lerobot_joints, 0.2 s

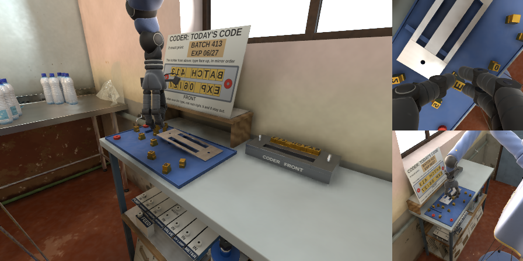R joints 115 16 -120 117 -65 16 -33, 617 -13 98, -6 -9 -99, -76 -64 11, 6, tips 0 -15 176, 15 10 176, -15 17 179. Torso joints 638. Base. Camera 313 -606 320, 58 73 -36, 78 -63 -2
{"j1.pos": 114.9, "j2.pos": 15.6, "j3.pos": -119.7, "j4.pos": 116.6, "j5.pos": -64.8, "j6.pos": 15.8, "j7.pos": -33.4, "grip.pos": 4, "thumb_x.pos": 0.0, "thumb_y.pos": -15.0, "thumb_z.pos": 175.8, "index_x.pos": 15.2, "index_y.pos": 9.9, "index_z.pos": 176.0, "middle_x.pos": -15.2, "middle_y.pos": 17.4, "middle_z.pos": 178.6, "t1.pos": 638.0, "forward.pos": 0.0, "left.pos": 0.0, "turn_left.pos": 0.0}

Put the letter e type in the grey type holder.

{"j1.pos": 113.5, "j2.pos": 22.1, "j3.pos": -119.9, "j4.pos": 113.9, "j5.pos": -66.4, "j6.pos": 17.8, "j7.pos": -20.0, "grip.pos": 0, "thumb_x.pos": 0.0, "thumb_y.pos": -8.5, "thumb_z.pos": 173.4, "index_x.pos": 15.2, "index_y.pos": 10.6, "index_z.pos": 175.7, "middle_x.pos": -15.2, "middle_y.pos": 7.2, "middle_z.pos": 175.5, "t1.pos": 638.0, "forward.pos": 0.0, "left.pos": 0.1, "turn_left.pos": 0.0}
